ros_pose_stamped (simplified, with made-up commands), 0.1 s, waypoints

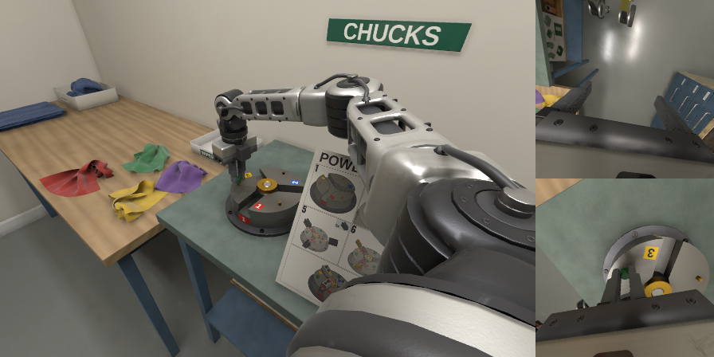R 505 -470 956, 0 -1 -100, -16 -99 1, 15. L 357 188 1308, 0 0 -100, 0 100 0, 110. Base. Head -53 36. Camera 93 -70 1358, 49 -65 -58, -79 -61 0
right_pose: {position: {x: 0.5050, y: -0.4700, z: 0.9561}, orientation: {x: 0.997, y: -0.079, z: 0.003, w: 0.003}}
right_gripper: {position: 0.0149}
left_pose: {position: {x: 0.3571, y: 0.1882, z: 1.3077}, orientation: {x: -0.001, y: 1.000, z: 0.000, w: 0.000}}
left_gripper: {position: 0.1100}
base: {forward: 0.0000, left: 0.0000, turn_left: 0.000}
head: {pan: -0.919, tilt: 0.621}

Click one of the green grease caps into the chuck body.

right_pose: {position: {x: 0.5042, y: -0.4706, z: 0.9480}, orientation: {x: 0.997, y: -0.078, z: 0.001, w: 0.002}}
right_gripper: {position: 0.0000}
left_pose: {position: {x: 0.3575, y: 0.1880, z: 1.3078}, orientation: {x: -0.001, y: 1.000, z: 0.000, w: 0.000}}
base: {forward: 0.0004, left: 0.0000, turn_left: 0.000}
head: {pan: -0.904, tilt: 0.618}
